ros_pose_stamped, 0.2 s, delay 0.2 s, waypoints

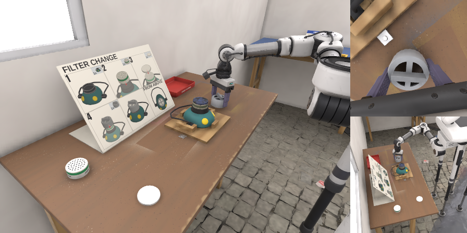R 639 -211 846, 0 0 -100, 91 -41 0, 73. Base. Camera 302 644 1280, 49 -71 -51, -82 -58 2
pose: {position: {x: 0.6394, y: -0.2110, z: 0.8458}, orientation: {x: -0.840, y: -0.543, z: -0.002, w: 0.000}}
gripper: {position: 0.0726}
base: {forward: 0.0000, left: 0.0000, turn_left: 0.000}

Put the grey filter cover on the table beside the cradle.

pose: {position: {x: 0.6394, y: -0.2100, z: 0.8388}, orientation: {x: -0.839, y: -0.544, z: -0.003, w: 0.000}}
gripper: {position: 0.0628}
base: {forward: -0.0005, left: 0.0004, turn_left: 0.000}
